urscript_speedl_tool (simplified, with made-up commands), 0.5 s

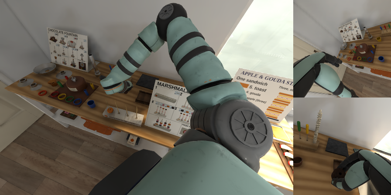R -101 445 408, -23 95 23, 71 0 71, 21, tips 13 22 104, 17 55 105, 4 56 105. L -344 88 117, 0 100 0, 63 0 -78, 81, tips 13 10 103, 18 -89 104, 3 -90 105. Base. Head -39 47. Camera 607, 5 78 63, 100 -6 0

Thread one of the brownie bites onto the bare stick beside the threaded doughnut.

right: speedl(in_tool([-0.003, -0.116, -0.067, 0.18, 0.01, -0.56]), a=5)
right: rq_move(236)
right: set_thumb([0.000, 0.000, 0.000])
right: set_index([0.000, 0.000, 0.000])
right: set_middle([0.000, 0.000, 0.000])
left: speedl(in_tool([-0.001, 0.000, 0.000, 0.00, 0.00, 0.00]), a=5)
left: rq_move(0)
left: set_thumb([0.000, 0.000, 0.000])
left: set_index([0.000, 0.000, 0.000])
left: set_middle([0.000, 0.000, 0.000])
set_base([0.000, 0.000, 0.000])
set_head([0.00, 0.00])
